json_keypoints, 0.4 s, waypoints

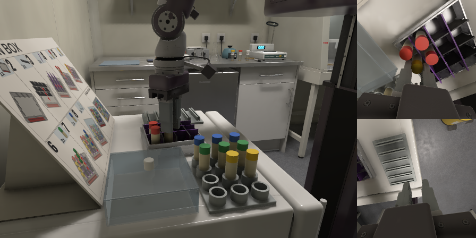R 450 -211 202, 0 0 -100, 1 -100 0, 22. L 495 95 73, 0 0 -100, -66 -75 0, 21. Base. Camera 577 602 276, -18 -92 -34, -98 20 0
{"right": {"points": [450.0, -210.5, 321.7, 450.3, -189.5, 201.7, 450.5, -231.9, 201.8]}, "left": {"points": [495.2, 95.0, 193.3, 481.6, 80.2, 73.3, 508.5, 110.6, 73.4]}, "base": [0.0, 0.0, 0.000]}

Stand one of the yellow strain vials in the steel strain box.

{"right": {"points": [450.0, -210.8, 321.6, 450.3, -189.9, 201.6, 450.5, -232.2, 201.7]}, "left": {"points": [496.1, 96.5, 189.1, 483.0, 82.3, 69.3, 507.4, 109.5, 68.9]}, "base": [-0.1, 0.3, 0.000]}
